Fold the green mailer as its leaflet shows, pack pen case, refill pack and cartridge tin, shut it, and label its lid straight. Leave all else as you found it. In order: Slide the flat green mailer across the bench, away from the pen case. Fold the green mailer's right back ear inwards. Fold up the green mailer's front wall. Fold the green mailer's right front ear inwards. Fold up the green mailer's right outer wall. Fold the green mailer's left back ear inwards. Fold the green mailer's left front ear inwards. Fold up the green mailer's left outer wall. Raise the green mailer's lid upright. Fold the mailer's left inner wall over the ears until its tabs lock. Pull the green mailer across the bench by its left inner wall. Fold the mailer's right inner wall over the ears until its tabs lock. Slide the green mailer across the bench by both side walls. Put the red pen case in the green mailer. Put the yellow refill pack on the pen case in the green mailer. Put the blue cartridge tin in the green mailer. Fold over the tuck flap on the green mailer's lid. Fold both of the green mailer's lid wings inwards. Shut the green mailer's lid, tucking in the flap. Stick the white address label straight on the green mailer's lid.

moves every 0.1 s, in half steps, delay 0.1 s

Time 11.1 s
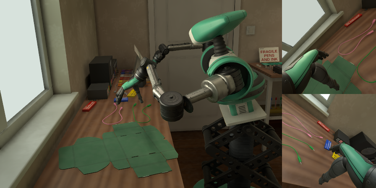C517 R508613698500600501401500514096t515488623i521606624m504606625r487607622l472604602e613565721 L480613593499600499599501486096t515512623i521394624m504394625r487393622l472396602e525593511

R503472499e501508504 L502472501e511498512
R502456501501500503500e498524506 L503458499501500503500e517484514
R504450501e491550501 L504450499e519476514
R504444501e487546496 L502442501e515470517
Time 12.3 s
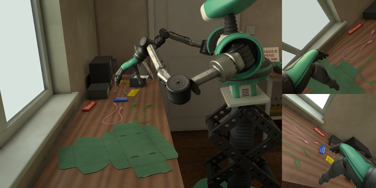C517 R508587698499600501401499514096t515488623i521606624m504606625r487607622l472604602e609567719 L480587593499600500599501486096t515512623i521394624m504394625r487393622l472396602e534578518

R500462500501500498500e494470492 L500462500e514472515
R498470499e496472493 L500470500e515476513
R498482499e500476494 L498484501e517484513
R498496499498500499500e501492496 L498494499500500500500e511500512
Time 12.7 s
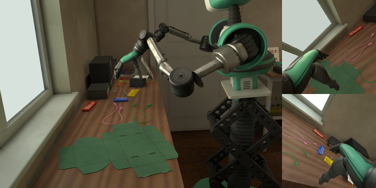C517 R508579698500600501401500514096t515488623i521606624m504606625r487607622l472604602e608561717 L480579593499600500599501486096t515512623i521394624m504394625r487393622l472396602e537571521

L500500500
hold
R500494500 L498494501500500500500
L500496500
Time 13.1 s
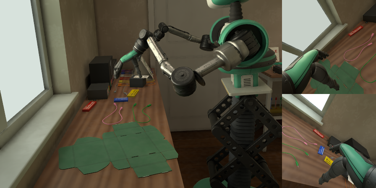C517 R507579698500600501401500514096t515488623i521606624m504606625r487607622l472604602e608560717 L480579593499600500599501486096t515512623i521394624m504394625r487393622l472396602e539572522

hold
R493504496503496503500
R477518487510488507500e487528488
R458536473517476513500e478552477
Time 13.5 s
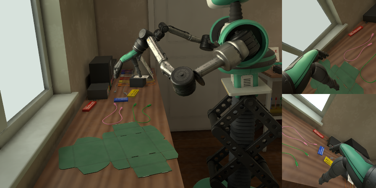C517 R507579698499600502401499513096t515488623i521606624m504606625r487607622l472604602e608560716 L480579593499600500599501486096t515512623i521394624m504394625r487393622l472396602e539571523

R444548458525468520500e473568467
R439554448532462524500e472578456
R440550438534462527500e475580446
R445540435534466527500e478576441
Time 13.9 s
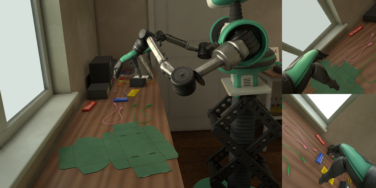C517 R495589690484597517402486489096t515488623i521606624m504606625r487607622l472604602e602574709 L480579593499600499599501486096t515512623i521394624m504394625r487393622l472396602e539571523

R455528440532472524500e483564445
R470518453525480520500e493548456
R483508472515488513500e498528472
Re499512489
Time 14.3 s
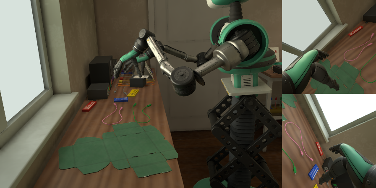C517 R484595678463587533410475464096t515488623i521606624m504606625r487607622l472604602e598588698 L480579593499600499599501486096t515512623i521394624m504394625r487393622l472396602e539571523

R499500498
R500500500
hold
hold
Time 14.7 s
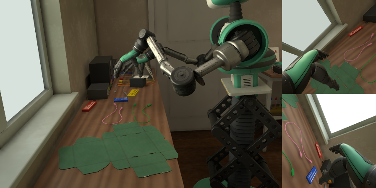C517 R483596676460585534412474461096t515488623i521606624m504606625r487607622l472604602e598589696 L480579593499600499599501486096t515512623i521394624m504394625r487393622l472396602e539571523

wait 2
R502496501
hold
R500498500
hold
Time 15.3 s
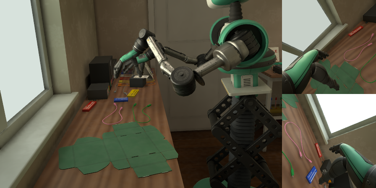C517 R484596677460585534412474461096t515488623i521606624m504606625r487607622l472604602e598589697 L480579593499600500599501486096t515512623i521394624m504394625r487393622l472396602e539571523

hold
E507503
E528514
E558529
E592545
E619559
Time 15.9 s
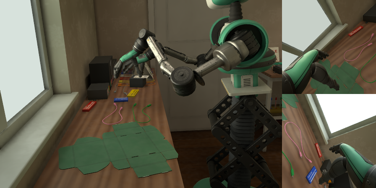C517 R483596677460585534412474461096t515488623i521606624m504606625r487607622l472604602e598589696 L480579593499600500599501486096t515512623i521394624m504394625r487393622l472396602e539571523

E638568
E644571
E638568
E620559
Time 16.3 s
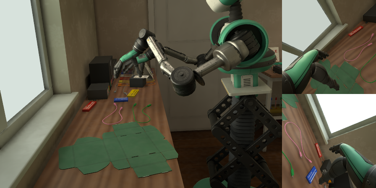C517 R483596677460585534412474461096t515488623i521606624m504606625r487607622l472604602e598589696 L480579593499600499599501486096t515512623i521394624m504394625r487393622l472396602e539571523

E591545
E556527
hold
hold
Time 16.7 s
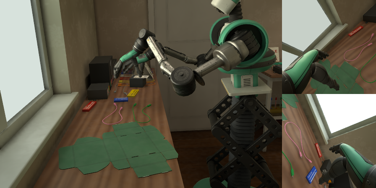C517 R483596677460585534412474461096t515488623i521606624m504606625r487607622l472604602e598589696 L480579593499600499599501486096t515512623i521394624m504394625r487393622l472396602e539571523

hold
hold
hold
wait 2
B499503501
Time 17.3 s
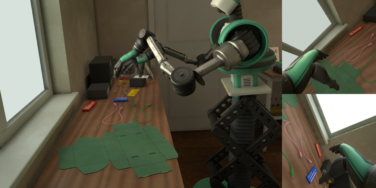C517 R483596677460585534412474461096t515488623i521606624m504606625r487607622l472604602e598589696 L480579593499600499599501486096t515512623i521394624m504394625r487393622l472396602e539571523

B496510503
B493518505
B489525507
B487531509
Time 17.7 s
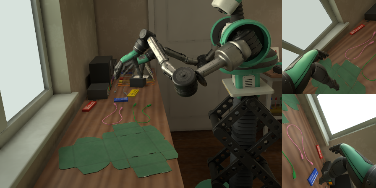C517 R484596670460585533412474460096t515488623i521606624m504606625r487607622l472604602e598589692 L481579587499600499599501487096t515512623i521394624m504394625r487393622l472396602e540571518

B484537511
B483541512
B481545513
B480547514
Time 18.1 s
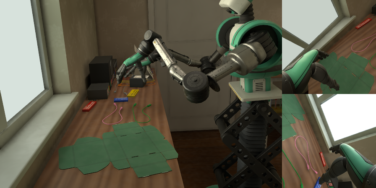C517 R486596648459585532413474457096t515488623i521606624m504606625r487607622l472604602e600589675 L486579564499600499600501490096t515512623i521394624m504394625r487393622l472396602e547571499

B479549515
B479549514
B480548514
B481545513
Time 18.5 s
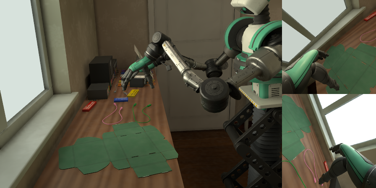C517 R490595619457585530415474453096t515488623i521606624m504606625r487607622l472604602e602589652 L494579535499600500600501495096t515512623i521394624m504394625r487393622l472396602e557571474

B482541512
B484537511
B487532510
B490526508
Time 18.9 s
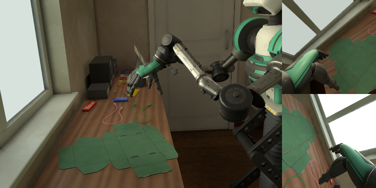C517 R494595595456585529417474450096t515488623i521606624m504606625r487607622l472604602e605589632 L501579512499600500600501498096t515512623i521394624m504394625r487393622l472396602e567571452

B492519506
B495512503
hold
hold
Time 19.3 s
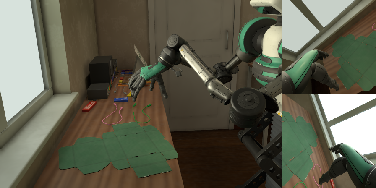C517 R496595586456585528418474449096t515488623i521606624m504606625r487607622l472604602e607589622 L504579502499600500600501500096t515512623i521394624m504394625r487393622l472396602e572571442

hold
hold
hold
hold
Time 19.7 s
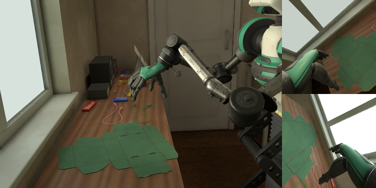C517 R496596587456585528418474449096t515488623i521606624m504606625r487607622l472604602e607589622 L503579504499600499600501500096t515512623i521394624m504394625r487393622l472396602e572571442

Lt500501499i500498499
Lt500508497i500491496m500495498r500498499
Lt499515492i500484491m500490494r500492495l499495497
Lt500519487i500479485m500482487r500483489l499489492
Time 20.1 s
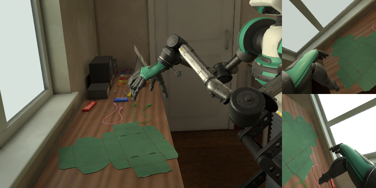C517 R496596587456585528418474449096t515488623i521606624m504606625r487607622l472604602e607589622 L504579503499600499600501500096t515516621i521391623m504391624r487392621l472395602e572571442

Lt501517487i500484488m500482486r500481487l498483485
Lt500510491i500490490r500488491
Lt500506494i500495494m500493494r500493494
Lm500497498r500496496l500496495
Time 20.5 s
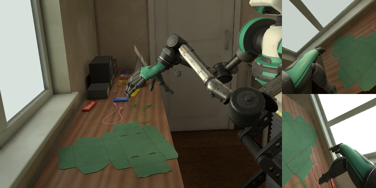C517 R496596586456585528418474449096t515488623i521606624m504606625r487607622l472604602e607589622 L504579503499600499600501500096t515536608i521372609m504372610r487373608l470380589e572571442

Ll499496495
Rt500499499i500502499
Rt500492497i500509496m500505498r500502499
Rt498485492i500517490m500513492r500510495l499505497
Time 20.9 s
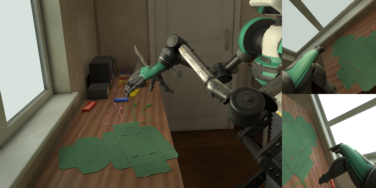C517 R496596587456585528418474449096t515488623i521606624m504607625r487607622l472604602e607589622 L504579503499600499600501500096t516536606i521371607m504370608r487370605l470377586e572571442

Rt499480487i500521485m500518487r500513492l499511492
Rt499484487i500514488m500518486r500520485l498517485
Rt501490491i500510490
Rm500506495r500510492
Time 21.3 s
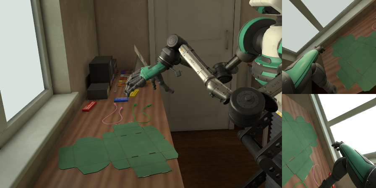C517 R496596587456585528418474449096t514467610i521625611m504627611r487625610l470618592e607589622 L504579503499600499600501500096t516536606i521371607m504370608r487370605l470377585e572571442

Rt501498497r500504497l500504495
Rt500501501i500499501m500500501r500499501l500502498 Li500500501m500501501l501500500
R500504500486506496500t500507507i500492507m500494506r500493506l502493506 L498524514500512500500t500494506i500506506m500506506r500506505l502505506
R498510500466514488500t500512510i500486511m500488510r500487510l501489510 L494562538500530500500t500489509i500511509m500511509r500511509
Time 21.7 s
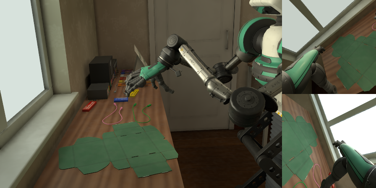C517 R496596586456586527417474450096t515464607i521629608m504630609r487630606l470622588e607589622 L503579504499600499600501499096t516536607i521370607m504370609r487370605l470377586e572571442

R498516500452520482500t500512508i500485510m500487509r500487510l501490509 L492588552500540500500t500493506i500503501m500502500r500506505l501503503
R498516500448522482500t500509505i500485509m500487508r500487509l500491507 L492592556502544500500t500486508i500507503m500504501r500505504l501503503
R498518502448522482500i500487508m500487508r500487507l500490507 L492592556502544500500t500501500i500503503m500504503r500503502l500503503
R500518502450522482500t500503502i500489506m500488506r500487505l500490506 L494592556502544500500t500502499i500501502m500503504
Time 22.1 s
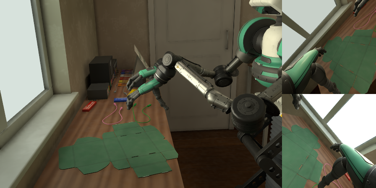C517 R496599585470595500408471473096t515478617i521611621m504614621r487613618l472608599e606592618 L502598514500600499595500469096t515523617i521379613m504377613r487379612l472382591e575577443

R500518502450522482500t500503502i500487503m500488503r500487502l501492505 L494592556502544500500t500504498i500501502m500503503
R500518500448522482500t500505503i500489501m500488501r500489501l501495503 L492594556502544502500t500498501m500501500
R500520500448522482500t500508504i500490500m500488500r500488500 L492594554502542502500t500487505i500509504m500505501
R500522502450522482500t500510504i500489500m500488500r500488500l500494503 L492596552502540500500t500499500i500501500m500501500
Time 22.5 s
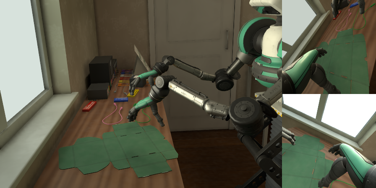C517 R496603584480592467402479500096t515483621i521595626m504598625r487597622l472599605e607596613 L500618527500600500580500440096t515525616i521381616m504381617r487381614l471384594e576582449

R500522502450522482500t500512503i500489500m500488500r500489500l500490504 L494600540502532500500
R500522500450522482500t500511502i500489500m500488500r500488500l500490503 L496602524500518502500m500498500
R500522498450522482500t500509501i500496500m500489500r500495500l500489501 L500578510500508502500
R500524498450522484500t500510500i500495500m500495500r500495500l500495500 L500534504
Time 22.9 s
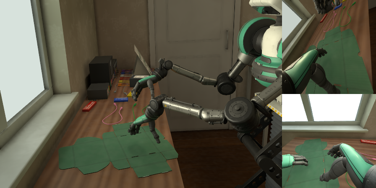C517 R496609583484573434403499523068t515498625i521581626m504581625r488581622l472586609e609601606 L499641534500600500566499425096t515524616i521382616m504381617r487381614l471384594e577585460

R500526498450522484500t500511500m500497500r500497500l500496500
R498528498448522482500t500510500l500497500
R496528496448522482500t500511500 L502500500
R496530492450522482500t500504500i500496500m500498500
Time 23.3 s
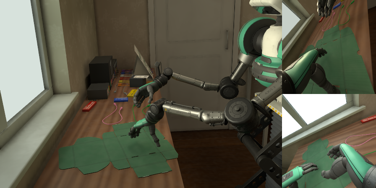C517 R496613582479549415408520534054t515509625i521578626m504578625r488579622l472581609e610604601 L499642534500600500566500425096t515525616i521382616m504381617r487381614l471384594e577586461

R492534488450522482500t501517498i500489498m500494499
R484540484450522482500t500503500i500501500m500500499e500506476
R462548476460518486500i500504500m500502500e482496496
R436558468476510492500e452482496
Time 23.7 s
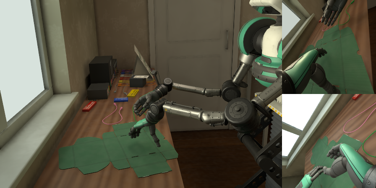C517 R492620578469518407419546536040t515520624i521574625m504576625r488579622l472580609e611606594 L499642534500600500566500425096t515525616i521382616m504381617r487381614l471384594e577586460

R444546472490504496500
R472520486
R494502496502502500500
hold
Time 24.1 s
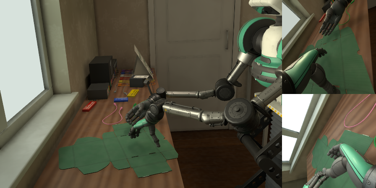C517 R483627574467511406421550534046t515516625i521578625m504578625r488578622l472580609e602603592 L499642534500600500566500425096t515525616i521382616m504381617r487381614l471384594e577586460

hold
hold
L498500500
R500502502
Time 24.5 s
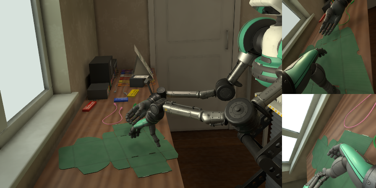C517 R483627574466512407421550535046t515516625i521578625m504578625r488578622l472580609e602603592 L499642534500600500566500425096t515525616i521382616m504381617r487381614l471384594e577586460

hold
hold
L500502500
R496502498 L498516500
R494504496 L498532498
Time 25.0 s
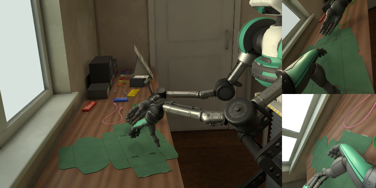C517 R483627574466512407421550535046t515516625i521578625m504578625r488578622l472580609e602603592 L499642534500600500566500425096t515525616i521382616m504381617r487381614l471384594e577586461

R494506494 L498540496
R494506494e494496506 L496538496
R494504494e494494512 L498524498
R494504496e494494510 L502512492
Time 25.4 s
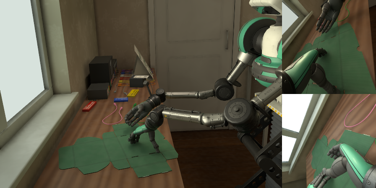C517 R482629573466512407421550535046t515516625i521578625m504578625r488578622l472580609e601603592 L498649534500600500566500425096t515525616i521382616m504381617r487381614l471384594e578587463

R492508496 L506510472498502498500t500499500i500498499m500499500e502502474
R492508496 L510510448498504498500t500496502i500501500m500502500e508504452
R492506494 L516508436498506498500t499492504i500503501m500504501
R494504494 L522508436500506498500t499490505i500504502
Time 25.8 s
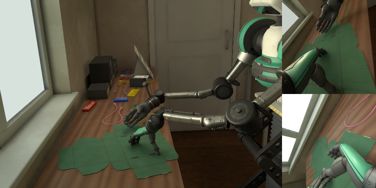C517 R480630572466512407421550535046t515516625i521578625m504578625r488578622l472580609e600602593 L498650529499600500565501424096t516524616i521381616m504378616r487381614l471384594e578587458

R494506494 L532510444500510498500t499489505i500504502m500504502
R492506494 L542512452500512498500
R492506494 L552512460502514500500
R492508494 L558514464502516500500t501496501
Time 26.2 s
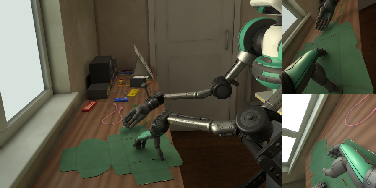C517 R479631571466512407421550535046t515516625i521578625m504578625r488578622l472580609e598601592 L504649518500600499559499420096t514517619i521386618m504382617r487381614l471384594e583588447

R492506494 L560514468502518500500t501509496i500495499m500498500
R492504496 L562514472502518500500t503511495
R494506496 L562514474502516500500t503512494m500498500
R494506496e492494504 L562510476502516498500t502508495
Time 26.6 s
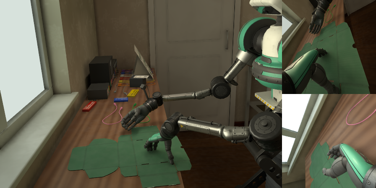C517 R477633570466512407421550535046t515516625i521578625m504578625r488578622l472580609e596600591 L516649512499600499549500413096t514522617i521382617m503379617r487381614l471384594e589590436

R494506494e492492508 L562508476500516496500
R494506496e492494508 L558508478500516496500t501501499i500501500m501504502
R496504498 L538506486t500497502m501505503
L516506494498504498500t501495503m501506503
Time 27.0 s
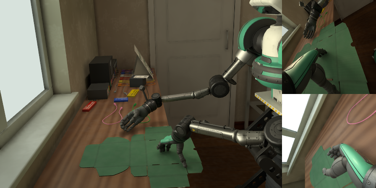C517 R476634569466512407421550535046t515516625i521578625m504578625r488578622l472580609e594598592 L529650507499600502538502408096t516530612i521381617m503377616r487381614l471384594e597589426

Lm501507503
L504506498t501495502
Lm502508503
R500500502 L506508498498500510500t500496502m502509503
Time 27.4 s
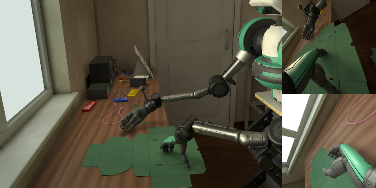C517 R476634569466512407421550535046t515516625i521578625m504578625r488578622l472580609e594598592 L530650506499600501538502407096t516527614i521382617m503377617r487381614l471384594e597589426

R502500506 L506508498498500522500
R502500508 L508510498498500526500m500508502
R502502508 L508510498500500528500m500506502
R500502506 L506512498500500528500
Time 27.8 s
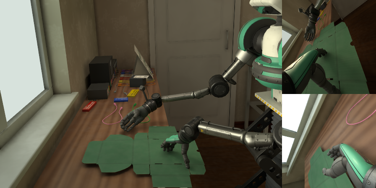C517 R476634570466512407421550535046t515516625i521578625m504578625r488578622l472580609e594598593 L530650506485599500537506407096t517525615i521382617m505382618r487381614l471384594e601590423

R500502506 L506512498500500528500t499497502
R500500508 L504512498500500528500t498497501m500504501
R500500502 L504512498500500526500m500504501
R500502472 L502510498500500518500m499503501
